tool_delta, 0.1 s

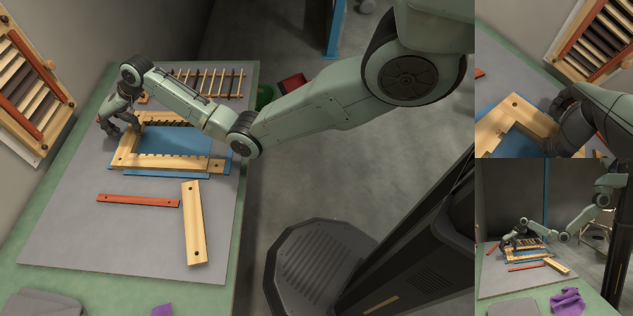R -436 676 620, -2 100 0, -99 -2 12, 58, tips 20 17 148, 31 94 150, 8 94 150, -13 48 79. Base. Camera 746, -8 81 58, 100 10 0

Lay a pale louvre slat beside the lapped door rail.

R500500481500500500501t500500500i500500500m500501500r500500501 B500500500
